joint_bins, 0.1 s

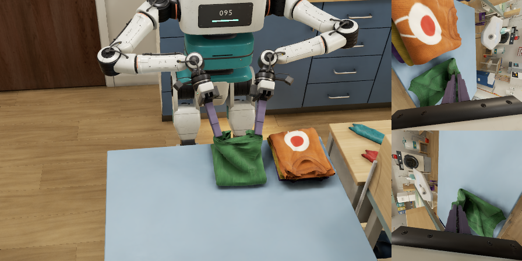R joints 70 41 -79 122 29 -73 -11, 555 -86 954, 76 21 -62, -64 1 -77, 3. L joints 91 35 -102 118 33 -65 4, 560 52 952, 75 -24 -62, 64 -1 77, 6. Torso joints 345. Base. Camera 1755 -334 2037, -74 11 -66, 13 99 2

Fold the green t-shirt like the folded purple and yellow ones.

121 130 124 133 114 128 132 1 121 129 124 134 111 123 136 9 128 128 128 128
